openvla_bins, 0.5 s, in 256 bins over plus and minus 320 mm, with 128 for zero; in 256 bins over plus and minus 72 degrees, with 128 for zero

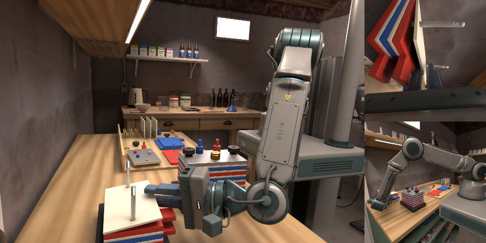R -63 151 480, -95 4 32, -11 -97 -22, 13. Base. Camera 1180, 4 -98 -17

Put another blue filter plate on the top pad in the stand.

132 128 127 128 128 128 30 128 128 128
